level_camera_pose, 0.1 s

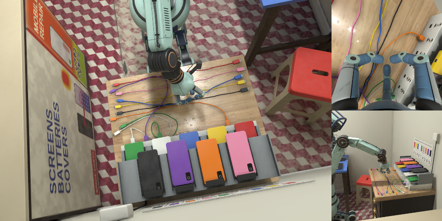R 36 1001 341, 41 89 -20, 10 -26 -96, 16, tips 0 -16 132, 14 8 133, -14 8 132. Base. Camera 1054, -7 96 28, 100 7 0
R509750335541589480510474404016t500500500i500500500m500500500 B500500500

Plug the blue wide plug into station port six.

R517751340542590488527475407016
